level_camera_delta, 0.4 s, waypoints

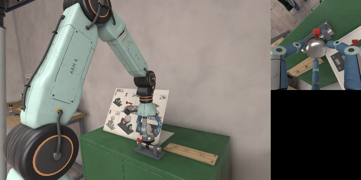R 39 294 673, 0 100 1, 31 -1 95, 63, tips 0 -39 147, 34 19 146, -34 20 147. Base. Camera 387, -1 13 99, 100 7 0

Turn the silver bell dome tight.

R500500500500394500499t500500500i500500500m500500500 B500500500
